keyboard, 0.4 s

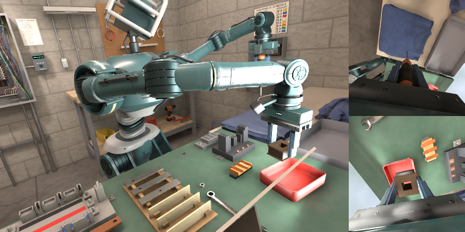R 269 289 480, 0 100 0, -44 -1 90, 49. L 382 134 899, 0 100 0, 65 0 -76, 33. Base. Camera 401, -3 33 94, 99 10 0

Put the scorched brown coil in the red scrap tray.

R> d5 f25 s12 x10 L> x33
